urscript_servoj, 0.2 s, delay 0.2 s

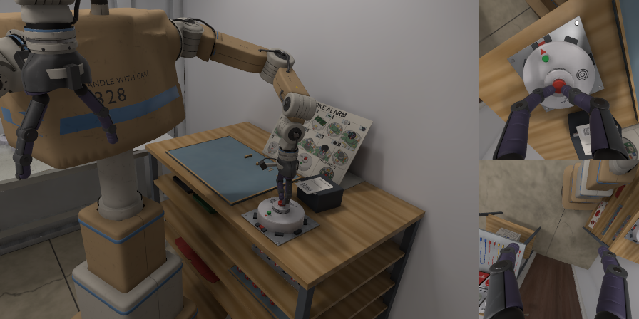R joints 151 41 -115 122 -84 46 73, 291 -289 464, 0 0 -100, 0 100 0, 126, tips 0 -74 146, 0 74 147. L joints 71 44 -95 90 -71 -14 89, 370 331 89, 0 0 -100, -71 70 0, 9, tips 0 11 145, 0 -14 146. Torso joints 679. Base. Camera 761 -565 707, -47 76 -45, 83 55 5
servoj([2.6312, 0.7164, -2.0034, 2.1216, -1.4581, 0.8103, 1.2775]) # right
rq_move(0) # right
set_thumb([0.000, -0.074, 0.146]) # right
set_index([0.000, 0.074, 0.147]) # right
servoj([1.2308, 0.7722, -1.6610, 1.5638, -1.2350, -0.2437, 1.5523]) # left
rq_move(237) # left
set_thumb([0.000, 0.011, 0.145]) # left
set_index([0.000, -0.014, 0.146]) # left
set_torso([0.679])
set_base([0.000, 0.000, 0.0000])

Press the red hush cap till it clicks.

servoj([2.6316, 0.7169, -2.0028, 2.1228, -1.4580, 0.8108, 1.2789]) # right
servoj([1.2282, 0.7745, -1.6607, 1.5657, -1.2305, -0.2444, 1.5500]) # left
rq_move(166) # left
set_thumb([0.000, 0.033, 0.146]) # left
set_index([0.000, -0.032, 0.146]) # left
set_base([0.000, 0.000, 0.0001])
